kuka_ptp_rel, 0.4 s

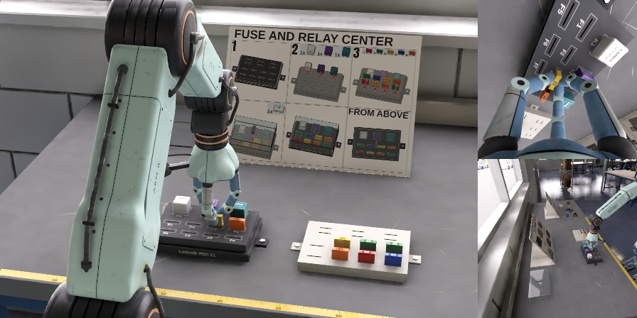R joints -8 23 97 -2 49 2, 484 72 58, 1 1 -100, 99 12 1, 2, tips 0 -13 146, 5 5 145, -5 5 144. Torso joints 172. Base. Camera -665 -417 844, 82 31 -47, 34 -94 -3

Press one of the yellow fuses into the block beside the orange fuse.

PTP_REL {A1 0.00, A2 0.97, A3 0.09, A4 -0.04, A5 -1.01, A6 0.05}
GRIP(23.0)
